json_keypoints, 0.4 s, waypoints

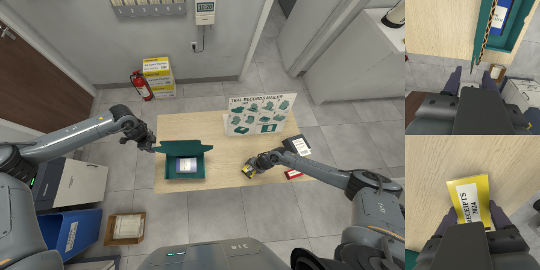R 306 -343 831, 0 0 -100, -74 -67 0, 75. L 448 247 1038, -3 0 -100, -100 6 3, 50. Base. Camera 215 -5 1745, 36 -3 -93, -9 -100 0
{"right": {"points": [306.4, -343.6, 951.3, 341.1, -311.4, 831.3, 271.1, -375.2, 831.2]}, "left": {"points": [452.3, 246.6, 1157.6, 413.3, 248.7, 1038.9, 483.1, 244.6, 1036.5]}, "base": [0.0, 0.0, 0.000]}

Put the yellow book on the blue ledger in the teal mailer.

{"right": {"points": [308.0, -328.4, 1027.6, 338.7, -299.5, 907.6, 276.2, -356.9, 907.7]}, "left": {"points": [452.7, 245.8, 1157.9, 413.8, 247.8, 1039.2, 483.6, 243.7, 1036.8]}, "base": [0.1, 0.0, 0.000]}
